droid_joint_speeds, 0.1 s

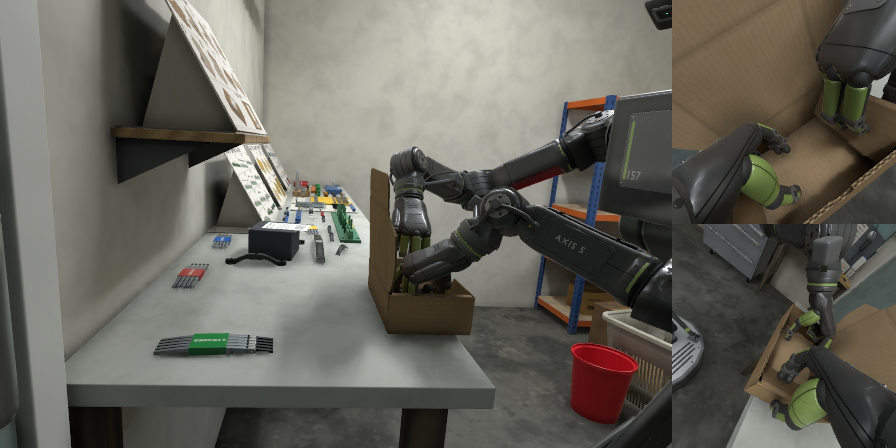R joints 55 28 -50 85 79 -82 -44, 501 -91 903, 0 -7 -100, 6 100 -7, 31, tips 16 26 124, 23 71 125, 6 74 125, -9 40 63, -21 39 57. L joints 42 25 -51 101 27 -72 50, 527 46 871, 1 -21 -98, -99 15 -4, 52, tips 14 -14 125, 24 -76 126, 6 -86 128, -10 -40 66, -21 -39 59. Torso joints 434. Base. Camera 721 729 1144, -7 -98 -19, -100 6 5

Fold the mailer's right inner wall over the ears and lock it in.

[0.00, 0.00, 0.00, 0.01, 0.00, 0.00, 0.00, 0.69, 0.000, 0.000, 0.000, 0.000, 0.000, 0.000, 0.000, 0.000, 0.000, 0.000, 0.000, 0.000, 0.000, 0.000, 0.000, 0.00, 0.00, 0.00, 0.00, -0.01, 0.00, 0.00, 0.49, 0.000, 0.000, 0.000, 0.000, 0.000, 0.000, 0.001, 0.027, -0.012, 0.000, 0.000, 0.000, 0.000, 0.000, 0.000, 0.001, 0.000, 0.000, 0.00]
